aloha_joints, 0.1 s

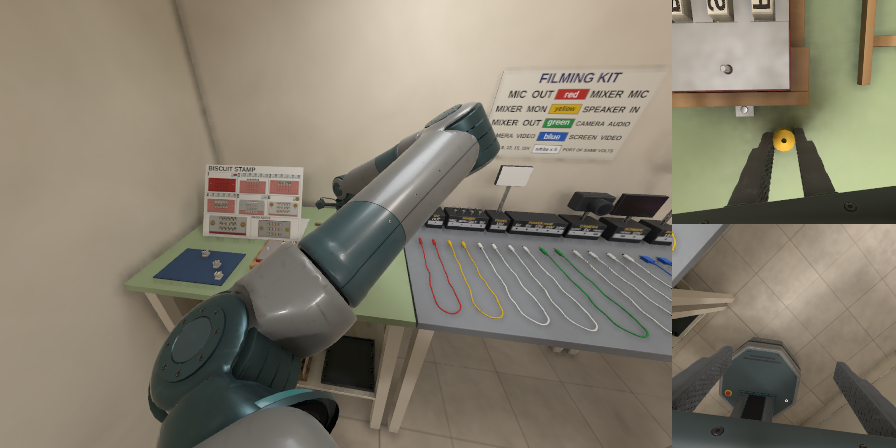R joints 117 29 -91 107 -64 95 -101, 514 -96 257, 0 0 -100, 0 -100 0, 128. L joints 114 6 116 105 71 58 48, 444 607 28, 0 0 -100, 52 85 0, 26. Torso joints 623. Base. Head 60 31. Camera 101 79 532, 43 74 -51, 86 -50 0
[1.994, 0.105, 2.022, 1.841, 1.244, 1.010, 0.841, 0.20, 2.045, 0.508, -1.583, 1.874, -1.112, 1.652, -1.758, 1.00, 0.623, 0.000, 0.000, 0.000, 1.045, 0.535]

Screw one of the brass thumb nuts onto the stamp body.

[2.040, 0.073, 1.940, 1.846, 1.183, 1.089, 0.975, 0.00, 2.045, 0.509, -1.583, 1.875, -1.112, 1.652, -1.758, 1.00, 0.623, 0.000, 0.000, 0.000, 1.044, 0.535]
